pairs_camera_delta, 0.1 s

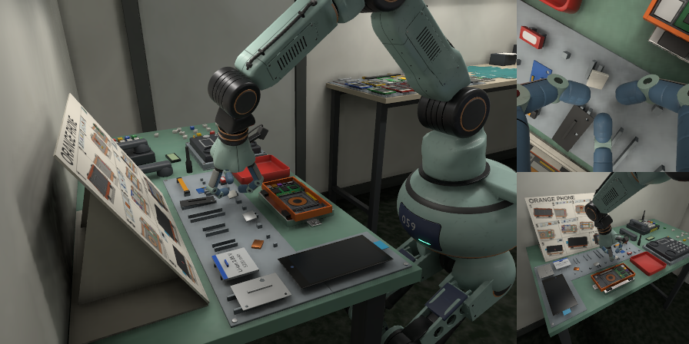R -59 39 867, -6 73 68, 29 67 -69, 26, tips 0 -21 133, 18 11 133, -18 11 133. Base. Camera 394, -4 -92 -38

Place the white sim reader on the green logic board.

position x=-1 y=+7 z=+10 rotation rx=+2.8 ry=-2.1 rz=-1.7 thumb thumb_x=+0 thumb_y=+0 thumb_z=+0 index index_x=+0 index_y=+0 index_z=+0 middle middle_x=+0 middle_y=+0 middle_z=+0 | base forward=+0 left=+0 turn_left=+0.0
